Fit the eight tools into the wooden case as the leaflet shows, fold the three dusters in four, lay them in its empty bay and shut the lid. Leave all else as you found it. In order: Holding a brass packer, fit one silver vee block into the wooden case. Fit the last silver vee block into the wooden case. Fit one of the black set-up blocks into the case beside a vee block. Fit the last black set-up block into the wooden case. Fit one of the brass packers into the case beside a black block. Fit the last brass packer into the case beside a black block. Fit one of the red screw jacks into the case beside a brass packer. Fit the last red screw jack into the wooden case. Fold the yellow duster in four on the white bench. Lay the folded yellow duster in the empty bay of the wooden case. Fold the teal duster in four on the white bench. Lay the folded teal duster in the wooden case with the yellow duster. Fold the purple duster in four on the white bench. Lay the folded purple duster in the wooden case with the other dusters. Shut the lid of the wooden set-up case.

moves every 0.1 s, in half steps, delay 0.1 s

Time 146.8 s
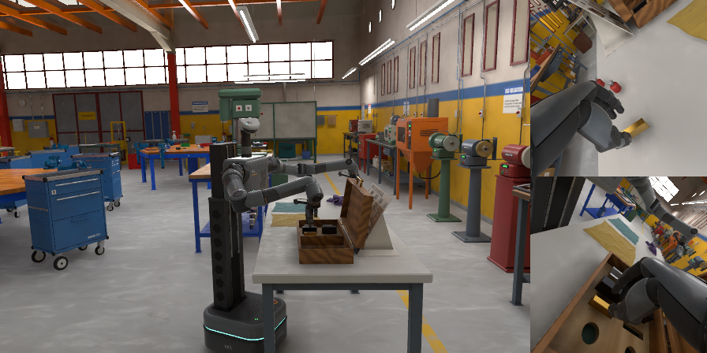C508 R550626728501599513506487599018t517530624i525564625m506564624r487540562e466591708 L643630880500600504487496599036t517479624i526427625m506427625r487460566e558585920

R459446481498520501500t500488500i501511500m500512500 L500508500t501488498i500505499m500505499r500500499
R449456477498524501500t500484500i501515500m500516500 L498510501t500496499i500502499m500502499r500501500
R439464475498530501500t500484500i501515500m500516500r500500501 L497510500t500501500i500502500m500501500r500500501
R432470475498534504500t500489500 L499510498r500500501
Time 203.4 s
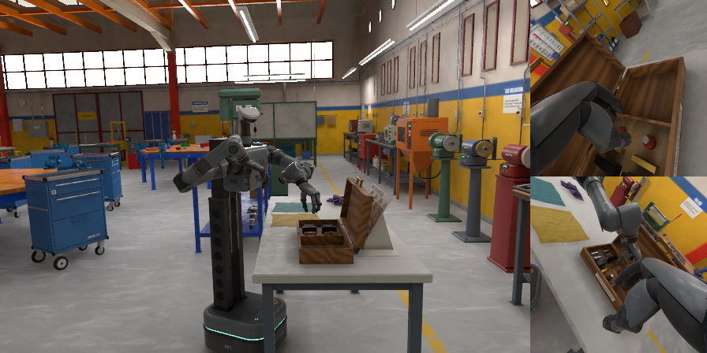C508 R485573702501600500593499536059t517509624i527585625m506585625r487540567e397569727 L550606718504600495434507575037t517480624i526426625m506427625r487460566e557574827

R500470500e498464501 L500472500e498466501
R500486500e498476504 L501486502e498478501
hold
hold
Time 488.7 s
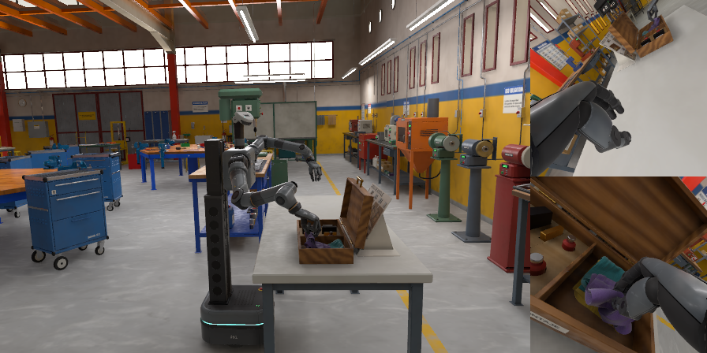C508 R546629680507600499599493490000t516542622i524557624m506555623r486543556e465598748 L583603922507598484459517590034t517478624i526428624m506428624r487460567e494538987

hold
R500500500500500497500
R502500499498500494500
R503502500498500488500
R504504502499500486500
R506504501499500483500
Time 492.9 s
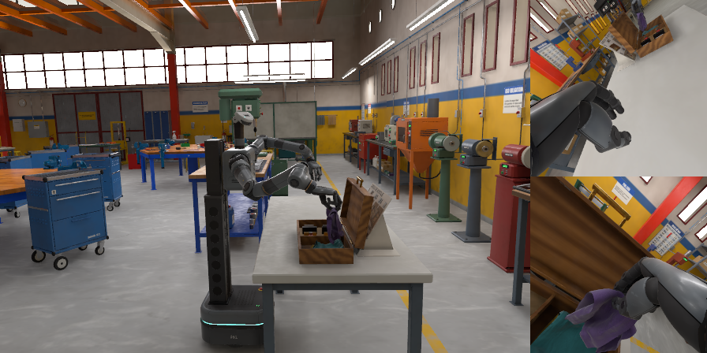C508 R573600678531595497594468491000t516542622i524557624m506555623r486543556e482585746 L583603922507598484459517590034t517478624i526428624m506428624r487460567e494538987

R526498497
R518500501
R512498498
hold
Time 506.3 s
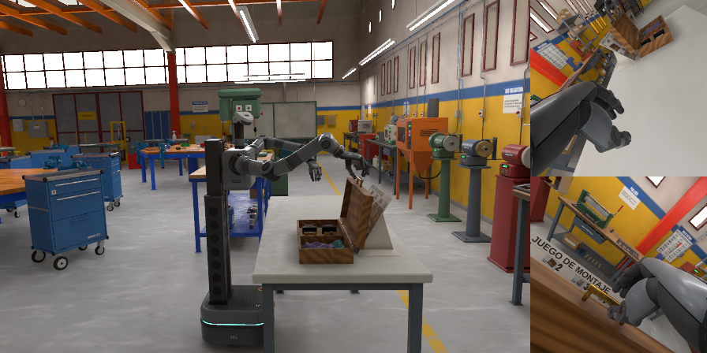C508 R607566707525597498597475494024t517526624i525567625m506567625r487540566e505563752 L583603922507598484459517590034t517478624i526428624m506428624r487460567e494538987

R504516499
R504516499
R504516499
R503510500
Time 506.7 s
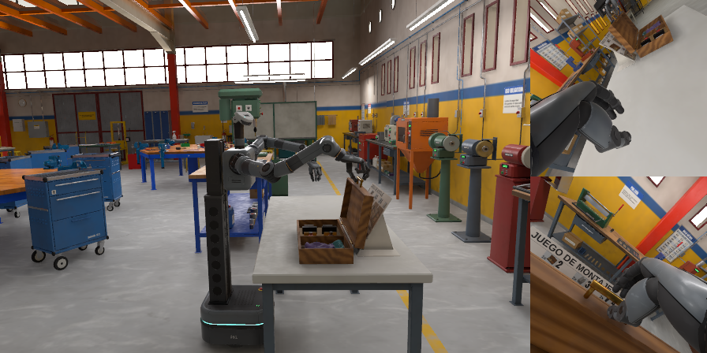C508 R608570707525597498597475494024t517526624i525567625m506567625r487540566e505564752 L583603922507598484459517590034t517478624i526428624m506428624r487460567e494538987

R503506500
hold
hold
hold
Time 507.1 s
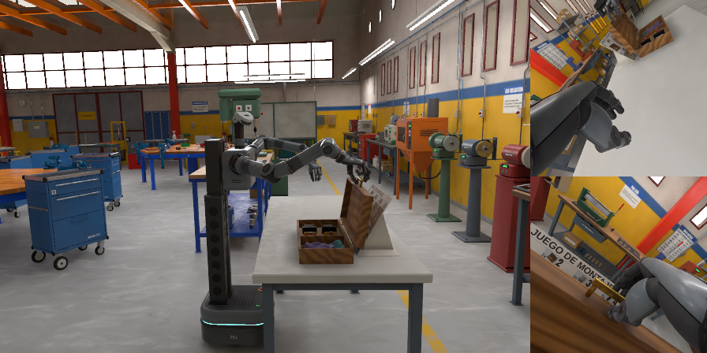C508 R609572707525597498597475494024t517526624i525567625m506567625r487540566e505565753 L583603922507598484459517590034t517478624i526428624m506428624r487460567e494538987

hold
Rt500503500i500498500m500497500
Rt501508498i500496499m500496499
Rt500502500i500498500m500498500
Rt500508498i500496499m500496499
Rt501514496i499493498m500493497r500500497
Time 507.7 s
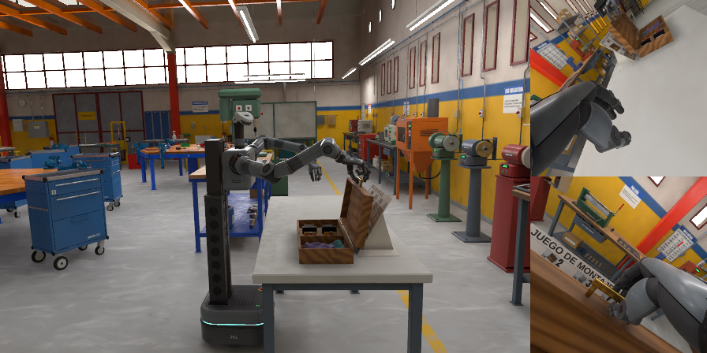C508 R609572707525597498597475494017t517531623i525564624m506564624r487540566e505565753 L583603922507598484459517590034t517478624i526428624m506428624r487460567e494538987

R500502500t500499500i500500501m500501500r500500501
R500504500t500503499i500498500m500498500r500501499
Rt501511496i500495498m500495498r500501498
R501504502t503524490i499487495m500487495r500500497
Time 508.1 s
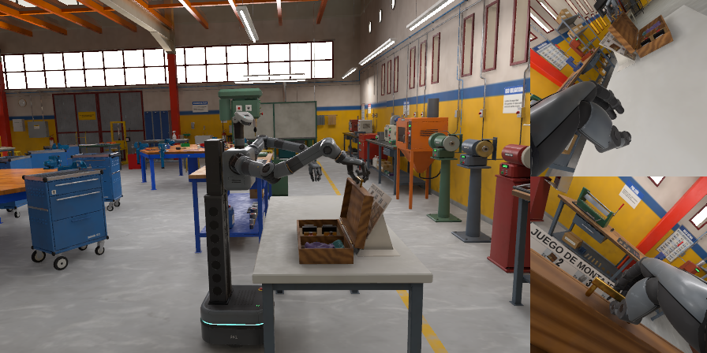C508 R609572707525597498597474494009t517536622i525561624m506561623r487540565e505565753 L583603922507598484459517590034t517478624i526428624m506428624r487460567e494538987

Rt503521492m500490496r500500497
Rr500500497
R503492500t502517492
Rt503520491i499491497m500494498r500500497
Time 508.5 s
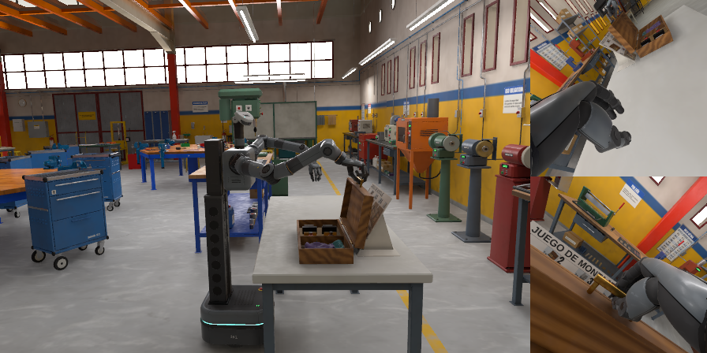C508 R608574707525597499597475494000t518543620i524554622m506552620r487541561e505566752 L583602922507599484459517590034t517478624i526428624m506428624r487460567e494538987

hold
Rr500501497
Rt502517493i499493498m500496499
Rt501512495i500495499m500499500
Rt501509497i500497499m500501501r500501499
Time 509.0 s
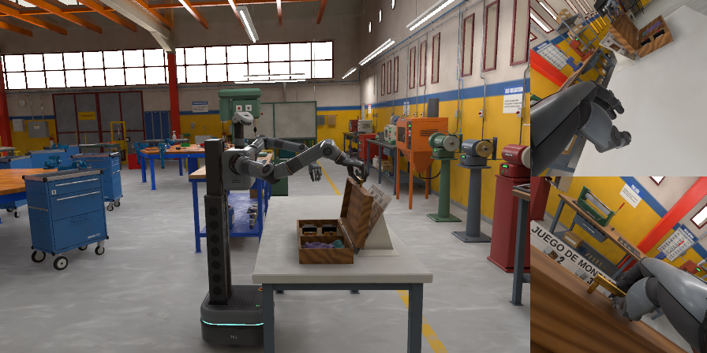C508 R608574707525597498597475494000t517543621i524554623m506551621r487542557e505566752 L583602922507598484459517590034t517478624i526428624m506428624r487460567e494538987

Rt500503499i500499500m500502501r500501499
R501492502t500501500i500501500m500503501r500501499
R498494501t500499501i500502501m500504502
R494498502500500497500t500499501i500502501r500500501
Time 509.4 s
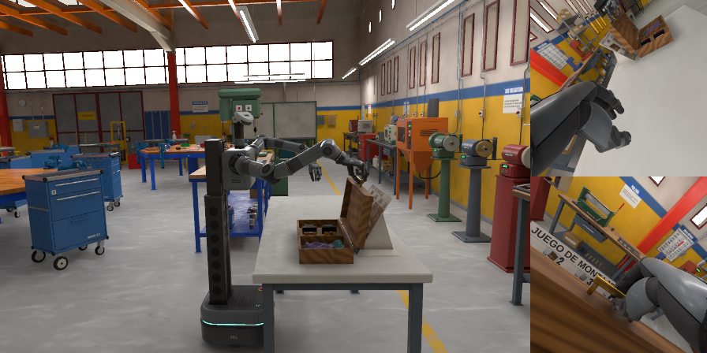C508 R609573707525597498597475494000t517540622i524555623m506553622r486543556e505566752 L583603922507599484459517590034t517478624i526428624m506428624r487460567e494538987

R488500502t500499501i500502501m500503501r500499503
R480500501500500497500m500501500r500499504
R470498501499500496500t500496501i500501500m500503501r500498509
R463496501499500493500r500498507
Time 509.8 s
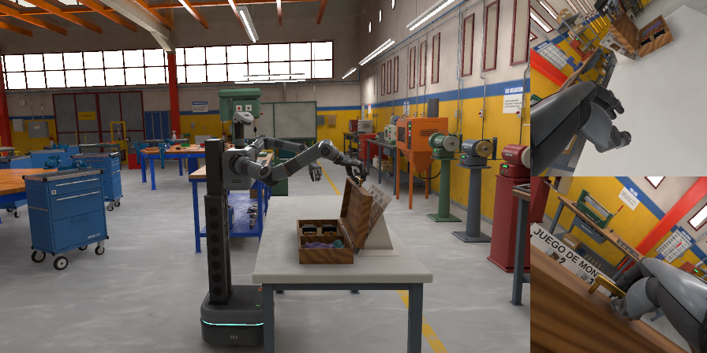C508 R606573707528596498596472494002t517539623i525559625m506556624r487542560e502569751 L583603922507598484459517590034t517478624i526428624m506428624r487460567e494538987

R457494501499500493500r500499505 L499498498
R456496502501500494500r500500502
R458498502501500494500i500497499
R461498503499500493500e452522485
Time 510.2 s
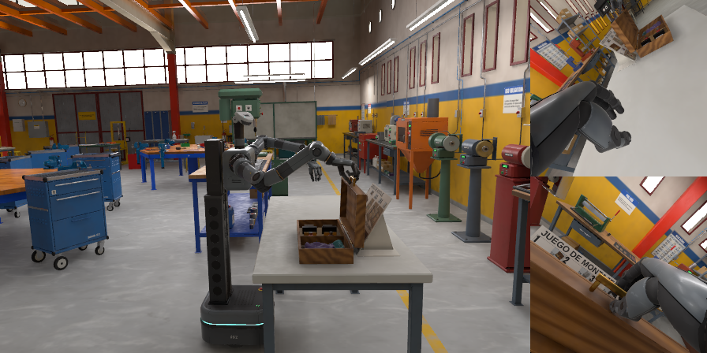C508 R598572707532595498594467494007t517536623i525560625m506558625r487540566e492575747 L583603922507598484459517590034t517478624i526428624m506428624r487460567e494538987

R463500504499498493500i500496499 L498500501
R460502504501498494500
R458502502501500494500i500497500
R460504504499500493500
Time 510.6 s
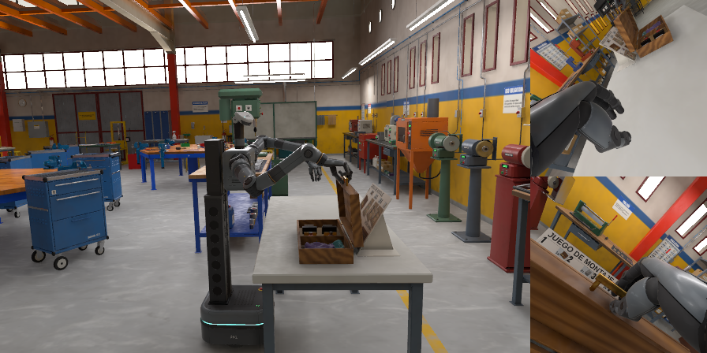C508 R589572708537593497593463494006t517536623i525558624m506558625r487540567e482580744 L583603922507598484459517590034t517478624i526428624m506428624r487460567e494538987

R460504504501500492500i500498500
R460506504501500492500
R461506503499498493500
R461508503501498494500
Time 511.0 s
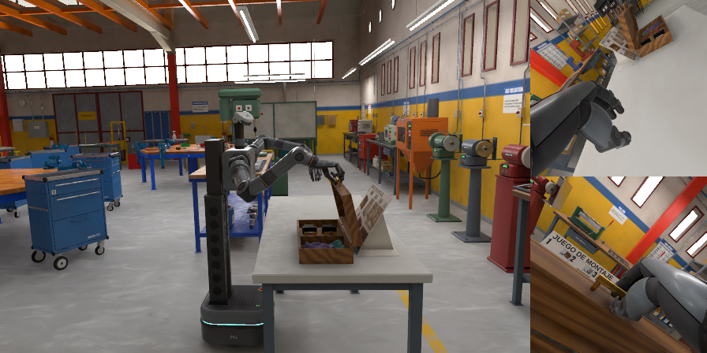C508 R581573709543590497590457494006t517536624i524558625m506558625r487540567e473587744 L583603922507598484459517590034t517478624i526428624m506428624r487460567e494538987

R461510503501500494500
R461512503499500493500
R461512503499500493500
R461514503501500494500i500500499
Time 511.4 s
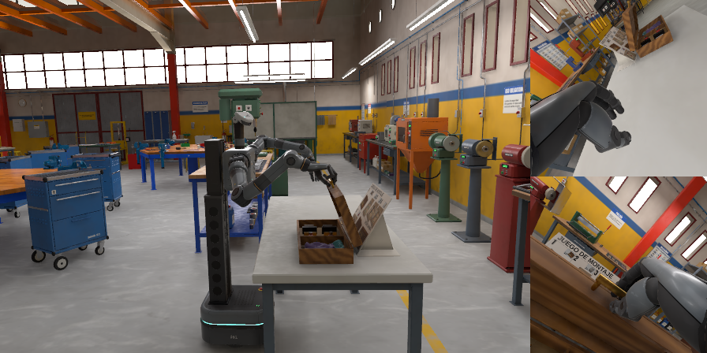C508 R573575709548588497588452494006t517536624i524557625m506558625r487540567e466593746 L583603922507598484459517590034t517478624i526428624m506428624r487460567e494538987

R463514501501500494500
R463516501499500493500
R464516503499500493500i500501500
R470516504501498494500i500501501
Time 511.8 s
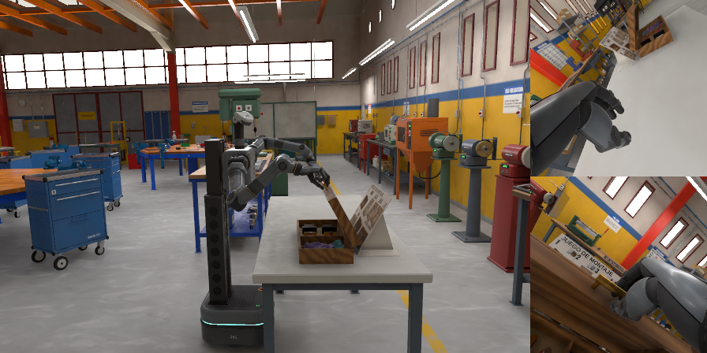C508 R565578710552585496585447494006t517536624i524557624m506558625r487540567e459600749 L583603922507598484459517590034t517478624i526428624m506428624r487460567e494538987

R474514503499498496500
R483510501
R488508502500500497500
hold
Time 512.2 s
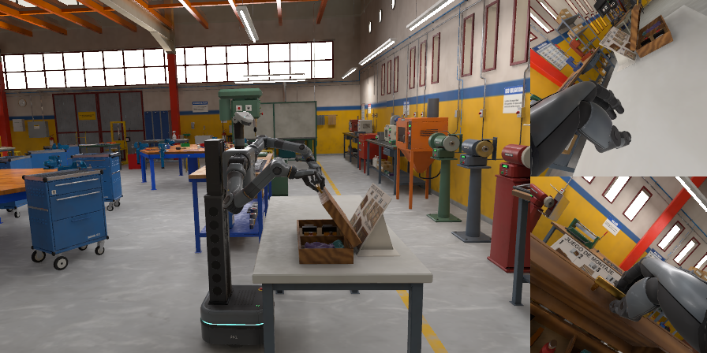C508 R560581710555583496583445495007t517535624i525559625m506558625r487540567e454604753 L583603922507598484459517590034t517478624i526428624m506428624r487460567e494538987

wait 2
R500500500
hold
R496502501
R490506500499500498500
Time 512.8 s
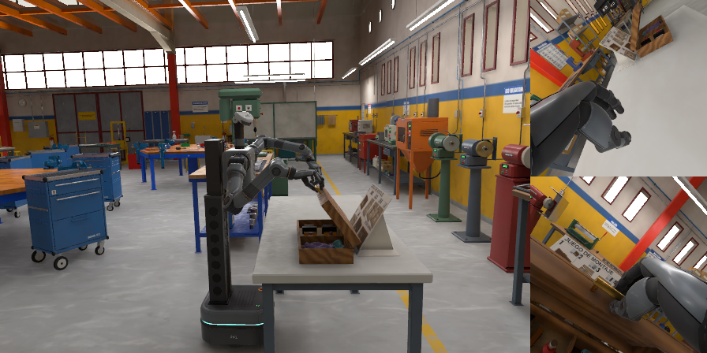C508 R559581710556583497583444495007t517535624i525558625m506558625r487540567e453605753 L583603922507598484459517590034t517478624i526428624m506428624r487460567e494538987

R480512501499500496500
R473516501501500494500
R468520502499500493500
R466526502499500493500
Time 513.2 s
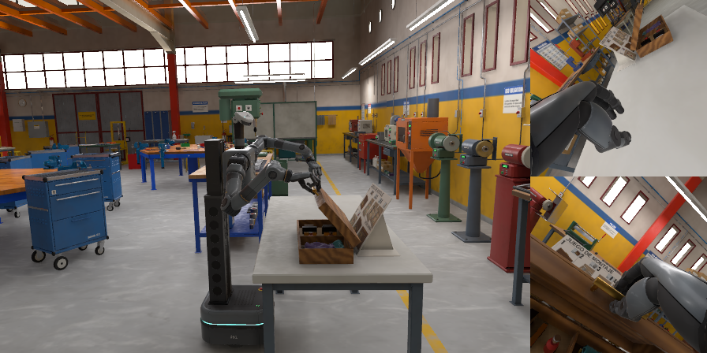C508 R555584710558581496581441495007t517535624i525558625m506558625r487540567e451608756 L583603922507598484459517590034t517478624i526428624m506428624r487460567e494538987

R464530503501500492500
R464530503501500492500
R466530502499500493500
R468532502499500493500
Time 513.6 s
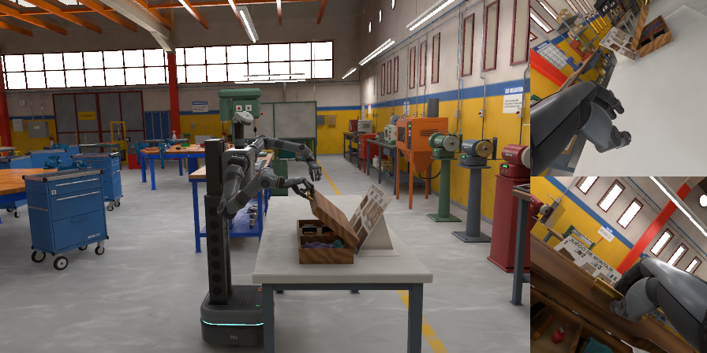C508 R547590711563577496577436495007t517535624i525558625m506558625r487540567e445614763 L583603922507598484459517590034t517478624i526428624m506428624r487460567e494538987

R468534502499500493500t500501500
R470534501499500493500
R471534502499500493500
R474536503499498493500t501502499
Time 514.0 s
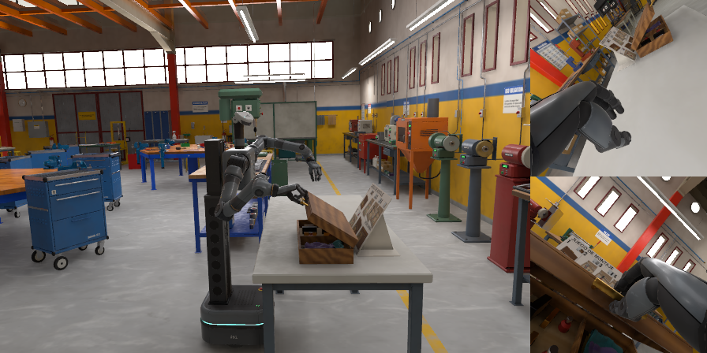C508 R541597711568573495573432495008t517534624i525558625m506558625r487540567e440619771 L583603922507598484459517590034t517478624i526428624m506428624r487460567e494538987

R474538503499498493500
R476538502501500494500t501503499
R476540502501500494500
R477540500499500493500
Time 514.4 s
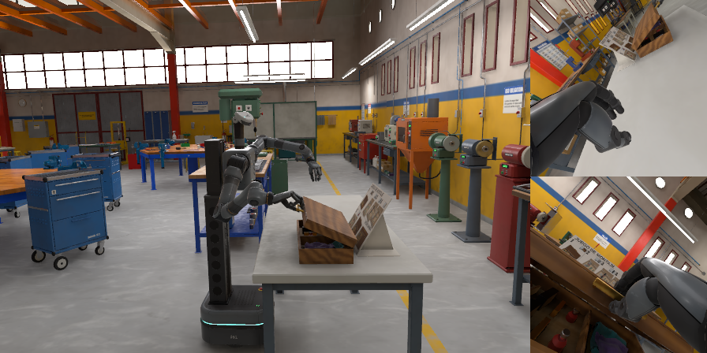C508 R535605712571570496570429495007t517535623i525558625m506558625r487540567e437622778 L583603922507599484459517590034t517478624i526428624m506428624r487460567e494538987

R480540501499500493500t500502500
R483540501499500493500
R483540501501500494500
R486540501501500494500t499503499
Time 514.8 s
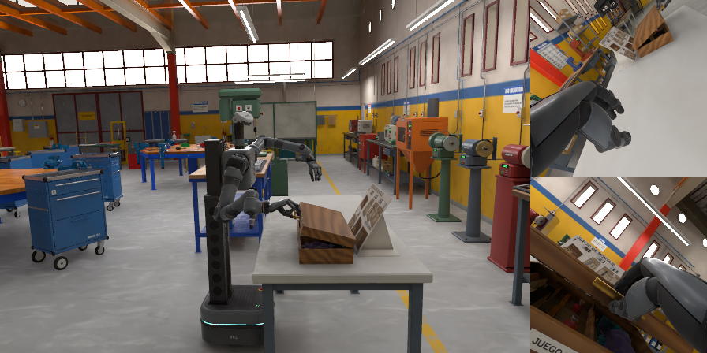C508 R531615712575566495565424496007t517535624i525558625m506558625r487540567e436626786 L583603922507598484459517590034t517478624i526428624m506428624r487460567e494538987

R488538502501500494500
R490534500501500494500
R492528499499500496500
R493524501499500496500
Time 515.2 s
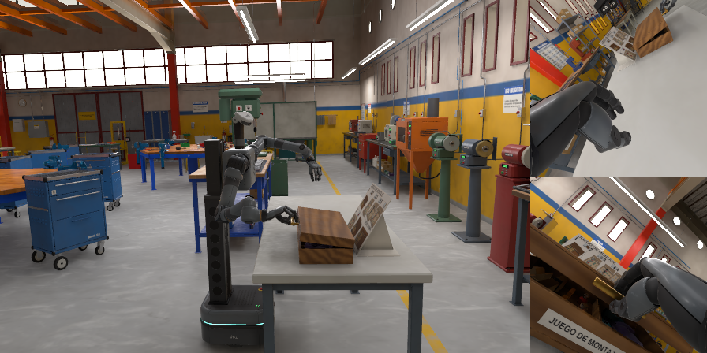C508 R529622712578562495562422495006t516535623i525558625m506558625r487540567e437627789 L583603922507598484459517590034t517478624i526428624m506428624r487460567e494538987

R496522501
R496518501500500497500
R496516501
R497514500499500498500t501502500
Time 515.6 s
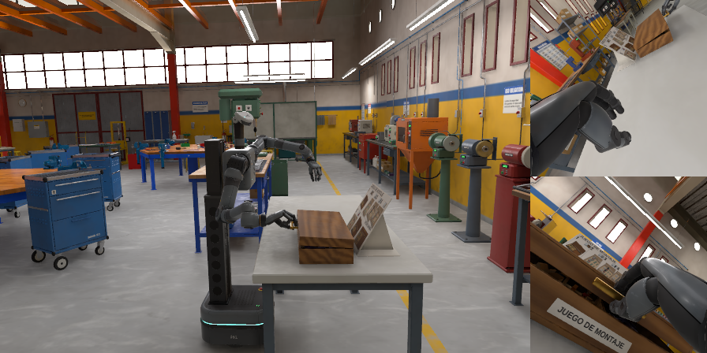C508 R528627713579560495560420496006t516535623i525558625m506558625r487540567e438628791 L583603922507598484459517590034t517478624i526428624m506428624r487460567e494538987

R497512500
R497512500500500497500
R498510501
R498508501t500503499
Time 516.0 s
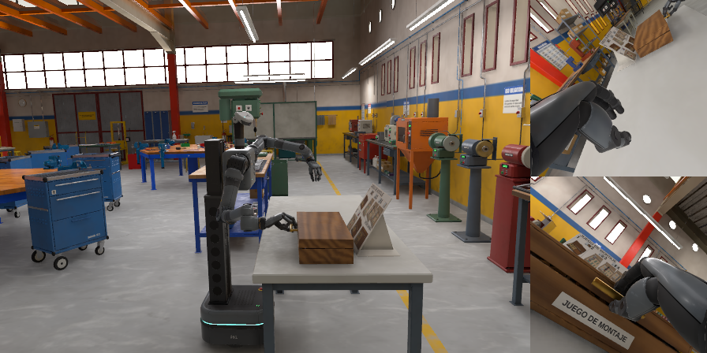C508 R527630712581559495559419496007t517535624i525558625m506558625r487540567e439629792 L583603922507598484459517590034t517478624i526428624m506428624r487460567e494538987

R498506501
hold
R500500500
R500500500
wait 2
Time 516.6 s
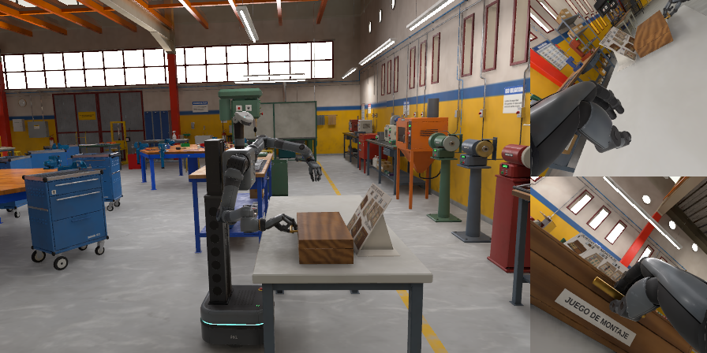C508 R527631712580559495559419496005t517536623i525558625m506558625r487540567e439629793 L583603922507598484459517590034t517478624i526428624m506428624r487460567e494538987

Rt500495500i500505500m500505500
Rt500492499i501507500m500507500
R497500500t500491499
Rt500495500m500504500
hold
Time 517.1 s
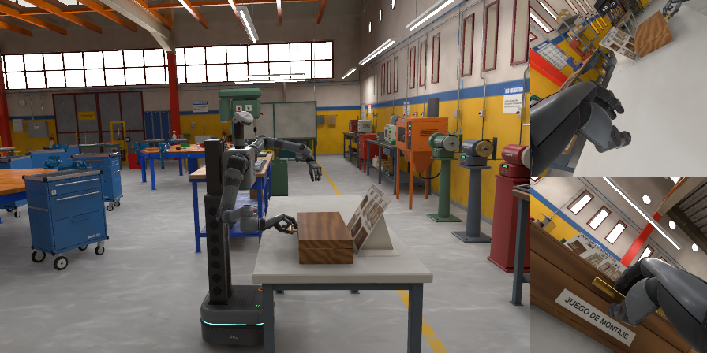C508 R527631712580559495559419496019t517529623i525565625m506565625r487540567e439629793 L583603922507598484459517590034t517478624i526428624m506428624r487460567e494538987

Rt500500501
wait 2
R498500501
R497502500
R497502500
R497500500
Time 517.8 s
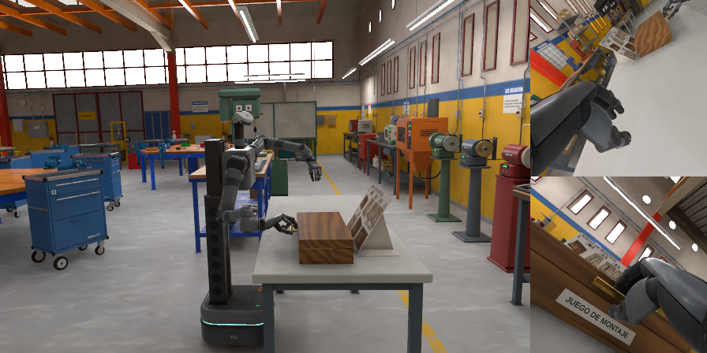C508 R527631713580559495559419496021t517528624i525565625m506566625r487540567e438629793 L583603922507598484459517590034t517478624i526428624m506428624r487460567e494538987

R496500501
R496500501
R496496501
R493494501
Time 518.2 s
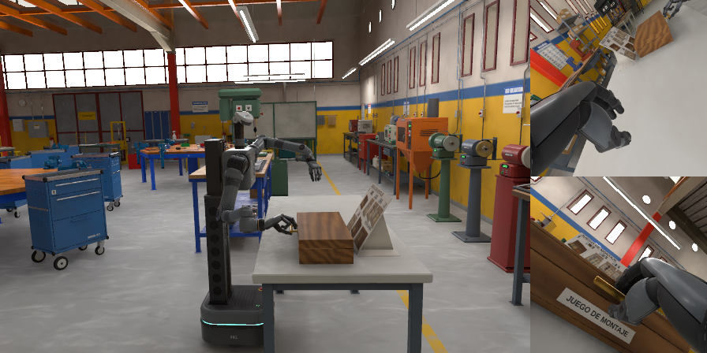C508 R526631713580559495559419496021t517528624i525565625m506566625r487540567e438629793 L583603922507598484459517590034t517478624i526428624m506428624r487460567e494538987

R493492501
R492490499
R490488500
R487486500
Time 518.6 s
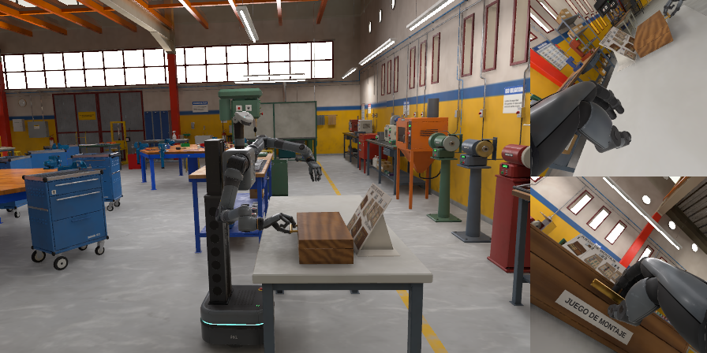C508 R525630713580559495559419496021t517528624i525565625m506566625r487540567e437628793 L583603922507598484459517590034t517478624i526428624m506428624r487460567e494538987

R484486502499498498500
R478484502
R477482503500500500500
R477478503501500502500
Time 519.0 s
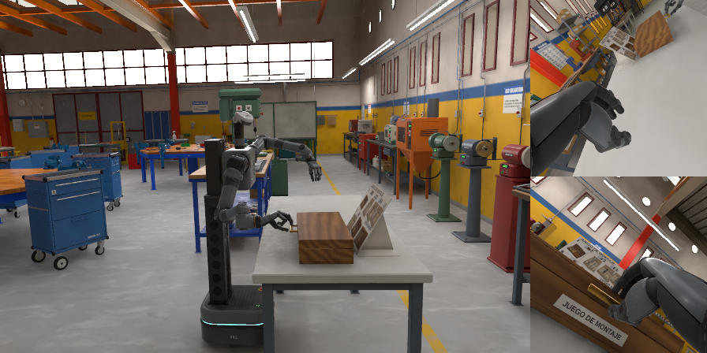C508 R521627713581559495559419497021t517528624i525565625m506566625r487540567e435628793 L583603922507598484459517590034t517478624i526428624m506428624r487460567e494538987

R478470507501500504500t500495500i501505500m500505500
R480460513500498510500t500489500i501511500m500511500
R481450518501498514500t500486500i501514500m500513500
R482446519501498517500
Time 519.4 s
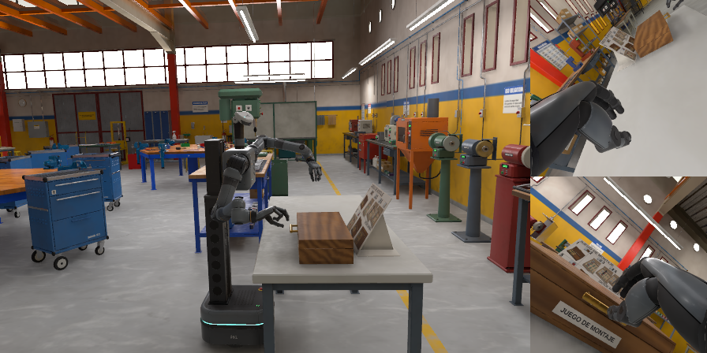C508 R516620714578562495562421496030t517524624i526570625m506571625r487540567e430626794 L583603922507598484459517590034t517478624i526428624m506428624r487460567e494538987

R483444521501498517500
R483444521501498517500
R483444521501496517500
R485446520501496517500
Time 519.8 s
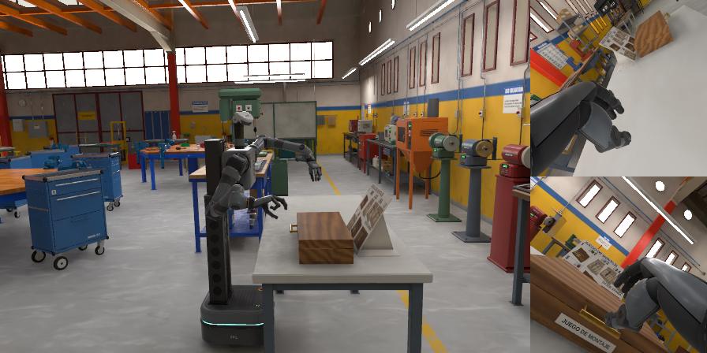C508 R512608719570571497571430497049t517514624i527580625m506580625r487540567e422622791 L583603922507598484459517590034t517478624i526428624m506428624r487460567e494538987

R488456517500498513500
R492470512499500508500
R495482507499500506500
hold
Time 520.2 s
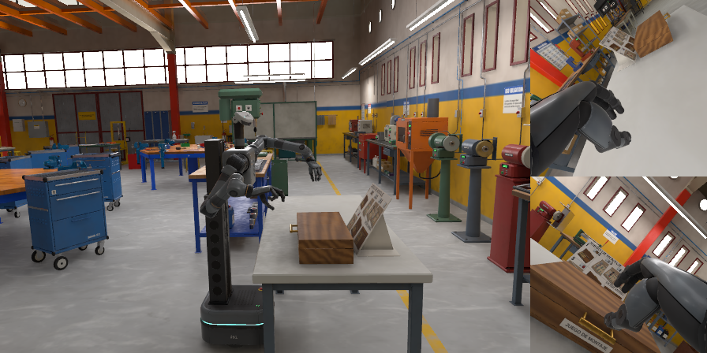C508 R509599722562578498578438498050t517513624i527580625m506580625r487540567e417617786 L583603922507598484459517590034t517478624i526428624m506428624r487460567e494538987

hold
R500500500
hold
hold
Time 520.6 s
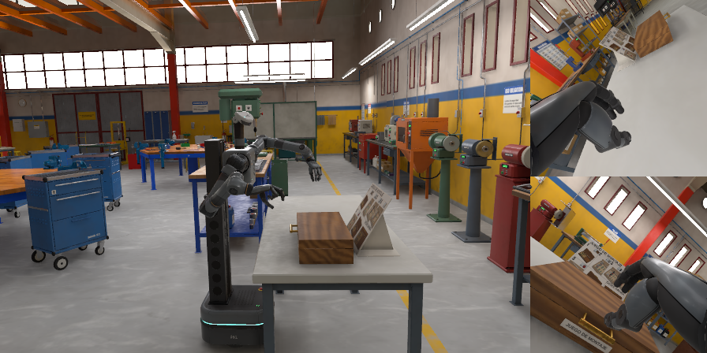C508 R509598723561579498579439498050t517513624i527580625m506580625r487540567e417616786 L583603922507598484459517590034t517478624i526428624m506428624r487460567e494538987

hold
hold
hold
hold
